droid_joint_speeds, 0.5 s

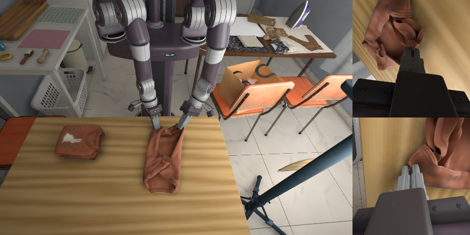R joints -32 25 79 69 0 -15 -80, 368 4 797, 31 20 -93, 87 33 37, 6. L joints 7 25 72 83 -57 -36 -100, 402 120 839, 39 -45 -81, -38 72 -58, 3. Torso joints 774. Base. Camera 900 8 1528, -62 11 -78, 7 99 8

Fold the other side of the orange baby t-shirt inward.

[0.00, 0.01, 0.02, -0.01, 0.03, -0.06, -0.02, 0.98, 0.00, 0.00, 0.00, 0.00, 0.00, 0.00, 0.00, 0.99, 0.000, 0.000, 0.000, 0.000]
